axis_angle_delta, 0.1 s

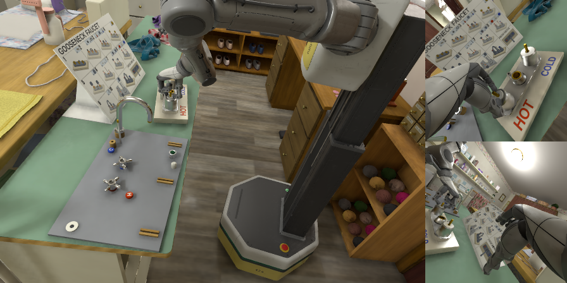R 698 -210 1031, 27 55 -79, 35 70 62, 104, tips 9 -10 133, 25 112 135, 6 113 135, -11 113 131. L 578 116 932, 0 0 -100, -99 16 0, 9, tips 17 -33 122, 18 -69 124, 7 -48 73, -11 -45 65. Base. Camera 266 935 1479, 11 -75 -66, -96 -25 12

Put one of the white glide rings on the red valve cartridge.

right position: 0.0 0.0 0.0; thumb: 0.0 0.0 0.0; index: 0.0 0.0 0.0; middle: 0.0 0.0 0.0; ring: 0.0 0.0 0.0
left position: 0.0 0.0 0.0; gripper: 0.8; index: 0.0 0.0 0.0; middle: 0.0 0.0 0.1; ring: 0.0 0.0 0.0
base: 0.0 0.0 0.0
